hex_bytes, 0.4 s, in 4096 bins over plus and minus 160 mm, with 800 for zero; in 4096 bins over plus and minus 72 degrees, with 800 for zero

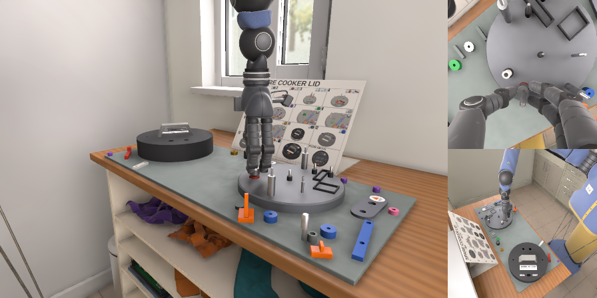R 72 207 626, 1 100 3, 13 3 -99, 22, tips 0 -23 177, 15 22 178, -15 21 178. Base. Camera 278, 0 27 96, 100 1 0

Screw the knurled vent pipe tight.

7E57F4820763823308DB9800800800800800800800800800800800800
